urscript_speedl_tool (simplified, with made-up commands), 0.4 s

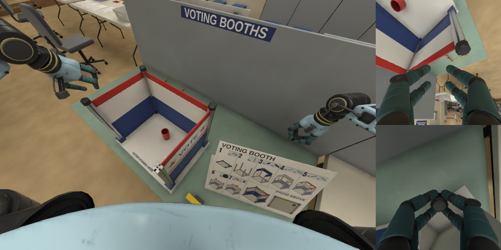R 498 511 276, -1 100 1, 54 1 -84, 4, tips 19 -8 130, 19 12 131, -19 14 131, -19 -10 130. L -368 298 389, -4 85 52, -99 5 -16, 28, tips 18 22 131, 19 -22 132, -19 -22 131, -19 22 131. Base. Camera 730, 0 83 56, 100 0 0

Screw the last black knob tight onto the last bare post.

right: speedl(in_tool([-0.142, -0.119, -0.214, -0.01, 0.01, -1.15]), a=5)
right: rq_move(255)
right: set_thumb([0.000, 0.000, 0.000])
right: set_index([0.000, 0.000, 0.000])
right: set_middle([0.000, 0.000, 0.000])
right: set_ring([0.000, 0.000, 0.000])
left: speedl(in_tool([0.000, 0.000, 0.000, 0.00, 0.00, 0.00]), a=5)
left: rq_move(191)
left: set_thumb([0.000, 0.000, 0.000])
left: set_index([0.000, 0.000, 0.000])
left: set_middle([0.000, 0.000, 0.000])
left: set_ring([0.000, 0.000, 0.000])
set_base([0.000, 0.000, 0.000])
